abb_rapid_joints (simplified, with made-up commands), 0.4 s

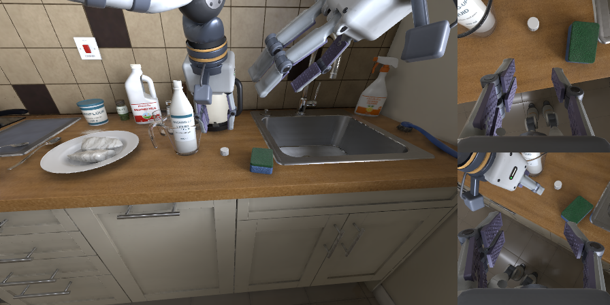R joints 153 50 81 108 -60 -70 36, 369 -109 272, 50 45 -74, 51 -85 -17, 80. L joints 145 3 59 70 -52 -70 45, 480 -9 165, 38 -8 -92, -17 -98 1, 48. Torso joints 440. Camera 95 -7 319, 85 -6 -53, -7 -100 0
T_ROB_R: MoveAbsJ [153.3,49.7,80.9,108.0,-60.0,-70.4,36.4], v10, fine, tool0;
T_ROB_R: g_MoveTo 80.0;
T_ROB_L: MoveAbsJ [145.4,2.8,58.9,70.0,-52.4,-70.2,45.2], v10, fine, tool0;
T_ROB_L: g_MoveTo 48.0;
Set_torso [440.1];

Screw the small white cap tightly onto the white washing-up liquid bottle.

T_ROB_R: MoveAbsJ [144.4,62.0,80.5,116.0,-66.6,-52.6,21.7], v150, fine, tool0;
T_ROB_L: MoveAbsJ [134.2,-3.5,53.0,61.4,-58.8,-56.7,42.7], v300, fine, tool0;
